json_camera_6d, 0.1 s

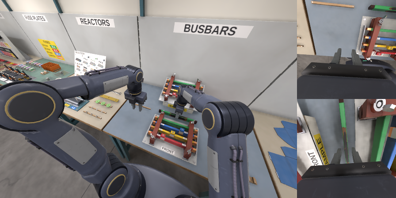R 213 114 723, 0 73 69, -39 63 -67, 33. L -67 53 587, 0 72 69, 92 27 -29, 33. Base. Camera 617, 0 -72 -69
{"right": {"position": [0.213, 0.114, 0.723], "rotation": [0.919, 0.272, -0.285, -0.394, 0.631, -0.668], "gripper": 0.033}, "left": {"position": [-0.067, 0.053, 0.587], "rotation": [0.395, -0.635, 0.664, 0.919, 0.271, -0.288], "gripper": 0.033}, "base": [0.000, 0.000, 0.000]}

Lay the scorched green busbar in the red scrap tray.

{"right": {"position": [0.212, 0.123, 0.733], "rotation": [0.919, 0.272, -0.284, -0.393, 0.633, -0.667], "gripper": 0.033}, "left": {"position": [-0.067, 0.053, 0.587], "rotation": [0.395, -0.635, 0.664, 0.919, 0.271, -0.288], "gripper": 0.033}, "base": [0.000, 0.000, 0.000]}
